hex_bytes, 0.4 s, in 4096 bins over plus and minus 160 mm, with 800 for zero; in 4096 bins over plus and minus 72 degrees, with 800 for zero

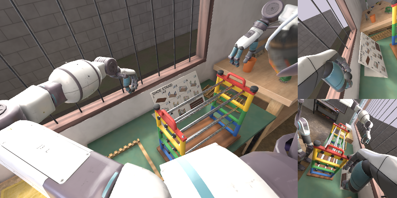R 447 484 764, 1 100 0, -97 1 -25, 38, tips 21 29 153, 34 87 155, 9 88 154. L -177 564 728, 0 100 1, -44 1 -90, 23, tips 21 -36 153, 34 -79 155, 9 -79 154. Base. Camera 918, -9 67 74, 99 13 0

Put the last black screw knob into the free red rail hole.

800800800800800800AF08008008008008008008008008007FF7FD3658007FF77CEE1800800800800800800800800800800800800
